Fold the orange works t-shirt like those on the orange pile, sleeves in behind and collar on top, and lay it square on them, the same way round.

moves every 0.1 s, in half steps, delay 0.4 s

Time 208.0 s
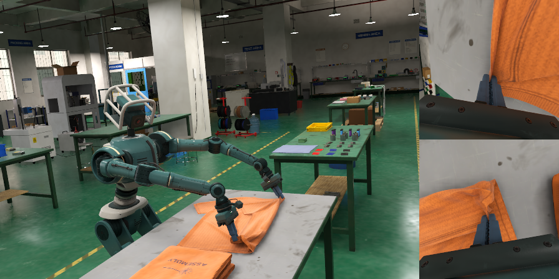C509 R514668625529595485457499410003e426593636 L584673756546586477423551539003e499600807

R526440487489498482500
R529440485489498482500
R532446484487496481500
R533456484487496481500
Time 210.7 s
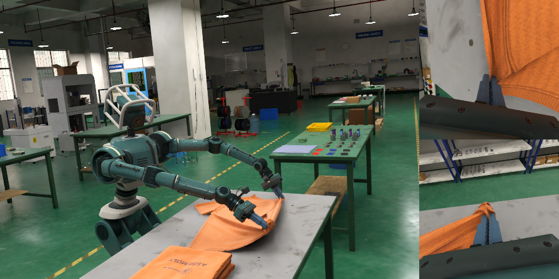C509 R545652612576553462461490408003e433599644 L584673756546586477423551538003e499600807

R497540501
R497532501501502503512 L502500501501500498512
R496520498 L505494498498500495500
R496506494500500500514 L509488495496500494519
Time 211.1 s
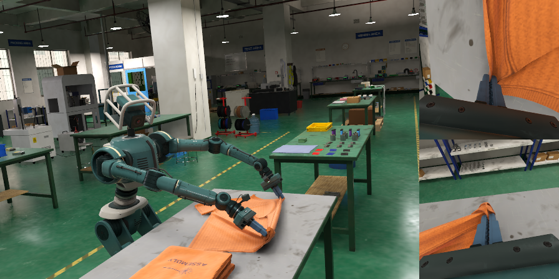C509 R544661612575555463462490408003e434604646 L584673756546586477423551538003e499600807

R494500493 L511486494496500494500
R494500493500500500507 L514488493497502492508
R494500493 L514492493495502491500
R496500494500500500507 L512494492495500491500
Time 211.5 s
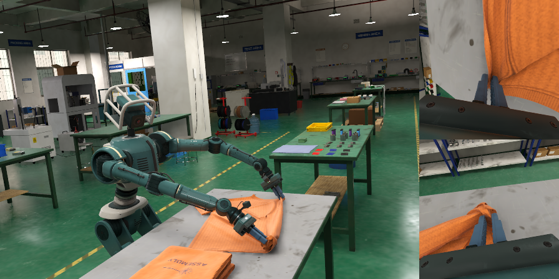C509 R544667612573557463461490409015e435609649 L585672756547585477424553538012e499600807

R496500494 L514494493495500491500
R496500494500500500507 L515494491497500492500
R495500491 L515496491497500492500
R495500491500500500506 L516496490495500491500
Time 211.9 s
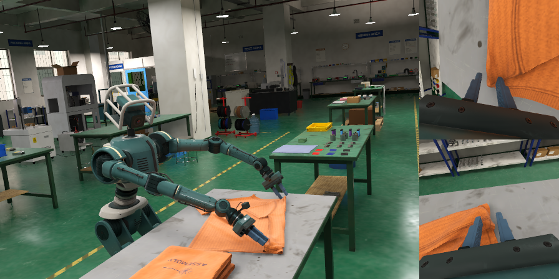C509 R542668610573557463461490408029e434608648 L587670755551582474427558537029e499600807

R494500493 L515498491495500491500
R494498495 L514496493496500494500
R489486499501500503500e491472481 L509482495
R481470507504500506500 L503464499501500503500
